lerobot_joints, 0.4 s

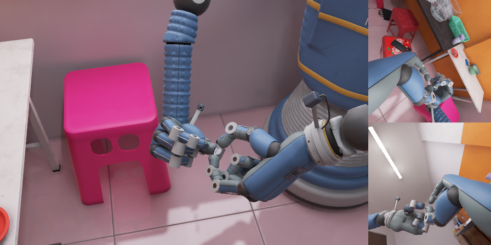R joints 84 26 40 63 -75 95 70, 816 -163 850, 21 90 38, 59 -42 69, 1, tips 30 56 176, 33 95 179, 11 70 120, -18 65 106. L joints 112 15 54 75 -29 -22 69, 814 -148 854, -17 -91 -38, -82 -8 56, 7, tips 30 -50 176, 33 -95 179, 11 -71 108, -18 -66 97. Torso joints 18. Camera 1289 95 1573, -53 -37 -76, -56 83 -1
{"right_j1.pos": 83.7, "right_j2.pos": 25.6, "right_j3.pos": 40.2, "right_j4.pos": 63.3, "right_j5.pos": -75.2, "right_j6.pos": 95.3, "right_j7.pos": 70.3, "right_grip.pos": 0, "right_thumb_x.pos": 30.0, "right_thumb_y.pos": 55.8, "right_thumb_z.pos": 176.0, "right_index_x.pos": 32.6, "right_index_y.pos": 94.9, "right_index_z.pos": 178.6, "right_middle_x.pos": 10.9, "right_middle_y.pos": 69.9, "right_middle_z.pos": 119.8, "right_ring_x.pos": -18.5, "right_ring_y.pos": 64.7, "right_ring_z.pos": 106.3, "left_j1.pos": 112.1, "left_j2.pos": 14.6, "left_j3.pos": 54.0, "left_j4.pos": 74.8, "left_j5.pos": -29.1, "left_j6.pos": -22.4, "left_j7.pos": 68.5, "left_grip.pos": 4, "left_thumb_x.pos": 29.6, "left_thumb_y.pos": -50.3, "left_thumb_z.pos": 176.5, "left_index_x.pos": 32.7, "left_index_y.pos": -94.7, "left_index_z.pos": 179.0, "left_middle_x.pos": 11.2, "left_middle_y.pos": -70.7, "left_middle_z.pos": 108.1, "left_ring_x.pos": -18.4, "left_ring_y.pos": -66.1, "left_ring_z.pos": 96.6, "t1.pos": 18.1}

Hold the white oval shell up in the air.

{"right_j1.pos": 81.3, "right_j2.pos": 24.0, "right_j3.pos": 45.6, "right_j4.pos": 65.2, "right_j5.pos": -68.3, "right_j6.pos": 96.8, "right_j7.pos": 68.0, "right_grip.pos": 1, "right_thumb_x.pos": 30.1, "right_thumb_y.pos": 55.5, "right_thumb_z.pos": 176.2, "right_index_x.pos": 32.5, "right_index_y.pos": 94.9, "right_index_z.pos": 178.7, "right_middle_x.pos": 10.8, "right_middle_y.pos": 69.9, "right_middle_z.pos": 120.1, "right_ring_x.pos": -18.5, "right_ring_y.pos": 64.7, "right_ring_z.pos": 105.8, "left_j1.pos": 112.7, "left_j2.pos": 14.2, "left_j3.pos": 53.5, "left_j4.pos": 74.5, "left_j5.pos": -27.3, "left_j6.pos": -20.5, "left_j7.pos": 71.4, "left_grip.pos": 2, "left_thumb_x.pos": 29.9, "left_thumb_y.pos": -53.1, "left_thumb_z.pos": 175.1, "left_index_x.pos": 33.1, "left_index_y.pos": -92.2, "left_index_z.pos": 178.0, "left_middle_x.pos": 11.1, "left_middle_y.pos": -70.7, "left_middle_z.pos": 108.0, "left_ring_x.pos": -18.3, "left_ring_y.pos": -66.2, "left_ring_z.pos": 96.5, "t1.pos": 18.1}
